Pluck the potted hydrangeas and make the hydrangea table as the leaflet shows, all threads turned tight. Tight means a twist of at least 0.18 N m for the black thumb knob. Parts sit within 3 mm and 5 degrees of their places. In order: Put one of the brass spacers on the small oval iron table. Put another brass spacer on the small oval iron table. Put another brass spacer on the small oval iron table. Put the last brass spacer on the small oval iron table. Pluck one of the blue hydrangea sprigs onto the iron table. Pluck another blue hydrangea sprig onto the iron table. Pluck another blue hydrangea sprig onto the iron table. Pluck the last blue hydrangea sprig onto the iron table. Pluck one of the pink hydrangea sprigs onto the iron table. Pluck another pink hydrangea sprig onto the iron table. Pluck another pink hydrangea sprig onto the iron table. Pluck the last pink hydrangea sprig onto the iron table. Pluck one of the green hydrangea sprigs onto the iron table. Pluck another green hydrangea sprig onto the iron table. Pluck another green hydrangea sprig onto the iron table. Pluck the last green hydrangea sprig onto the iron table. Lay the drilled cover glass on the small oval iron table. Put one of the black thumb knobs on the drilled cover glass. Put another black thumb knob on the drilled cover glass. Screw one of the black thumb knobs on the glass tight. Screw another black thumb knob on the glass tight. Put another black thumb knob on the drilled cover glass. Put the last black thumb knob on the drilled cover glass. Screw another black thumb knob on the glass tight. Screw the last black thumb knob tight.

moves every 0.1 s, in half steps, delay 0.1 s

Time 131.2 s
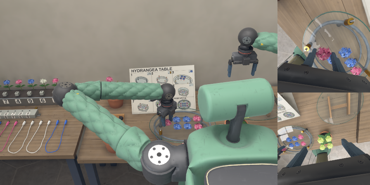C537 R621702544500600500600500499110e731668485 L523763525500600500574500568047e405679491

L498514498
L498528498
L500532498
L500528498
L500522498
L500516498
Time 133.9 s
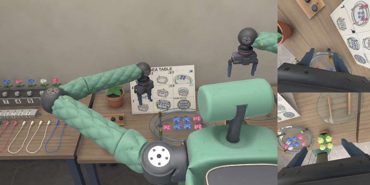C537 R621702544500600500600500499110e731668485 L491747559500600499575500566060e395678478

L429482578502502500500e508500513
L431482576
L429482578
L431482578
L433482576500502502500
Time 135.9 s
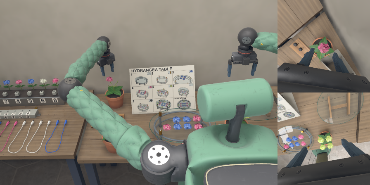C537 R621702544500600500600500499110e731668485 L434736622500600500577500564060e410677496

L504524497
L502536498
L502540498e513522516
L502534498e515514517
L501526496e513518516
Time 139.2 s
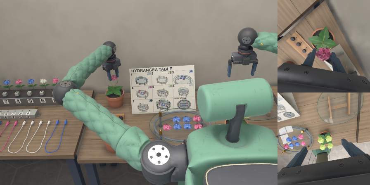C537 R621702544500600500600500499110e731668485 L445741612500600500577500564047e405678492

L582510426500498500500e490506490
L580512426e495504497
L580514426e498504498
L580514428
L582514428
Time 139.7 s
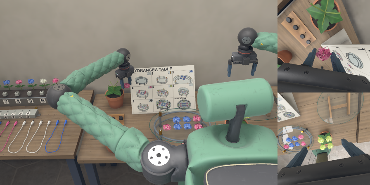C537 R621702544500600500600500499110e731668485 L467744592500600501576500565047e400677485

L580514428498498500500
L578514429e508498511
L580514428
L578512429
L578514429500498498500
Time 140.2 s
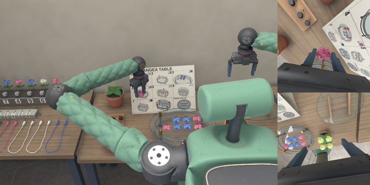C537 R621702544500600500600500499110e731668485 L488749573499600500576500566047e399677484

L578514429e519500523
L576514429e524496528
L578514429e526498532
L579516430e529500535
L577522431
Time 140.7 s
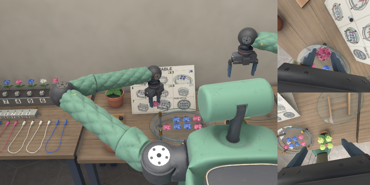C537 R621702544500600500600500499110e731668485 L510754554500600501575500566047e403677488

L569528434500498500500
L550534452
L527534473
L510520488
hold
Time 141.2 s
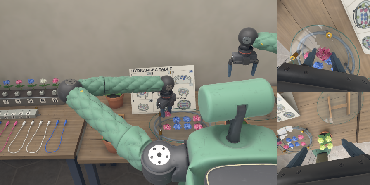C537 R622702544500600500600500500110e731668485 L524762542499600501574500567047e409679496

hold
hold
L500512498
L498528500e510512512
L498532500
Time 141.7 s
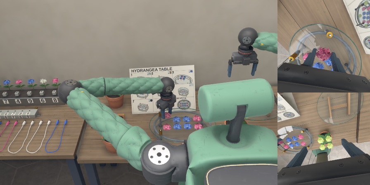C537 R622702544500600500600500499110e731668485 L524765541500600500574500567047e409680496

L500528500500498500500
L500522498
L499516496
hold
hold
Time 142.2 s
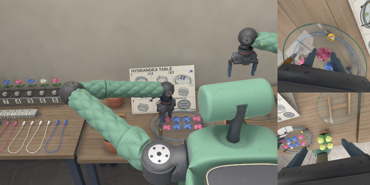C537 R621702544500600500600500499110e731668485 L523772542500600500574500568047e410683498

hold
L500498498500500500509
hold
hold
hold
R499500496500498500460 L500492498
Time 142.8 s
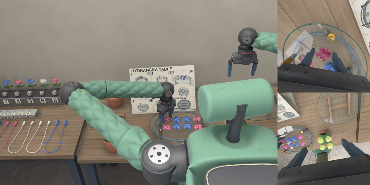C537 R621702544500600500600500499110e731668485 L523772542500600500574500568056e410683498

R494516489500486500460 L500470498
R491536483500474500460 L496442499
R488546480500468500460 L480422502e484470479
R486550478500466500500 L460412503500500500504e473470464
R485548476500466500500 L436424506e460482450
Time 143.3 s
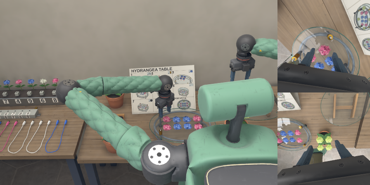C537 R619711541500600500598500519061e732671486 L520759542500600500574500568056e408679494

R485552476500464500500 L414440510e452494440
R484550479500464500500 L403456512e451502436
R486552478500466500500 L399468513e453510435
R486552478500466500500 L395476513e455514435
R488552478500464502500 L395480513e460518438
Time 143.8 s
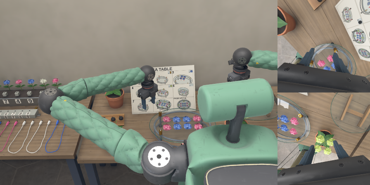C537 R616726535500600500586500550060e732678487 L496746546500600500574500567060e394677476

R488546480500466502500 L395480513e465516441
R490538481500472500500 L397482513e470518447
R496522489500484500500 L395482513e475520452
L403484512e480516459
L422486508e486510470
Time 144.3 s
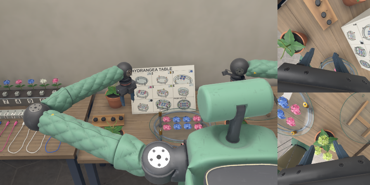C537 R613736531500600500572500570060e732684489 L467741550500600500574500567060e383682457

L442488507e493506483
L470492504
L492494499
hold
hold
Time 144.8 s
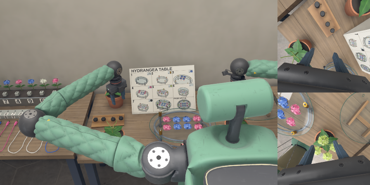C537 R613736531500600500572500569060e732684489 L456740551500600500574500567060e380684450

hold
hold
hold
R500498498 L504496497
hold
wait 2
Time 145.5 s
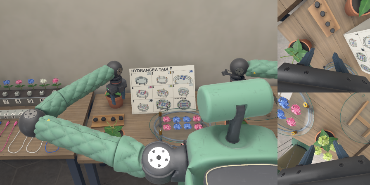C537 R613736531500600500572500569060e732684489 L456740551500600500574500568060e380684450

R503514495
R503534493
R503544495
R504540497e495518507
R504532497e499512504
R502520498502500500500
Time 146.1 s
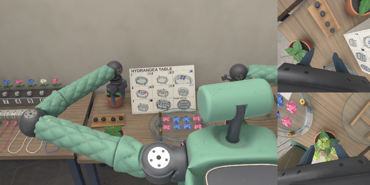C537 R613745531500600500572500569060e732688489 L456740551500600500574500568060e380684450

R502512498
hold
hold
R502498498500500500497
hold
hold
